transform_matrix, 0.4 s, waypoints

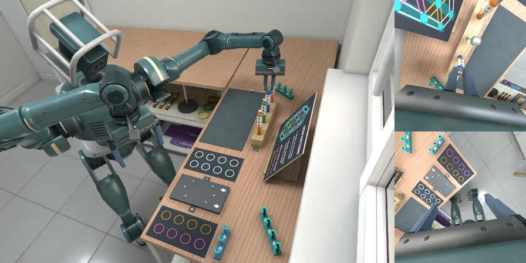R 416 -17 1100, 0 0 -100, 0 -100 0, 110. L 312 594 937, 0 -1 -100, -74 -67 1, 15. Base. Camera 955 -133 1638, -63 35 -69, 59 80 -13
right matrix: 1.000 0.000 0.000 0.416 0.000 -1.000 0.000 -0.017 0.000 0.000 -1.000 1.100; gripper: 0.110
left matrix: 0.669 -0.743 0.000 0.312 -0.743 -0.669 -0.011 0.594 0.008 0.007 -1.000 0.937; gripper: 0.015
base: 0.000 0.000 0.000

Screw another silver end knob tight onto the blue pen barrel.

left matrix: -0.175 -0.985 -0.011 0.312 -0.985 0.175 -0.005 0.594 0.006 0.010 -1.000 0.937; gripper: 0.000
